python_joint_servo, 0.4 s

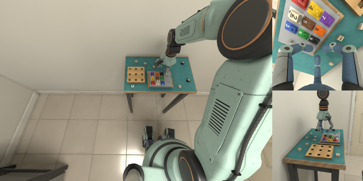R joints -9 26 101 -2 42 2, 473 74 851, 1 0 -100, 99 14 1, 28, tips 0 -22 132, 19 11 133, -19 10 132. Torso joints 203. Base. Camera 36 216 1429, 41 5 -91, 11 -99 0
arm.servo_j([-0.149, 0.446, 1.767, -0.040, 0.741, 0.040])
arm.gripper.move(0.028)
arm.move_thumb(0.000, -0.022, 0.132)
arm.move_index(0.019, 0.011, 0.133)
arm.move_middle(-0.019, 0.010, 0.132)
torso.move(0.203)
base.move(0.000, 0.000, 0.000)

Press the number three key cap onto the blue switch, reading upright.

arm.servo_j([-0.056, 0.645, 1.405, -0.009, 0.858, -0.007])
arm.move_index(0.019, 0.011, 0.132)
arm.move_middle(-0.018, 0.011, 0.132)
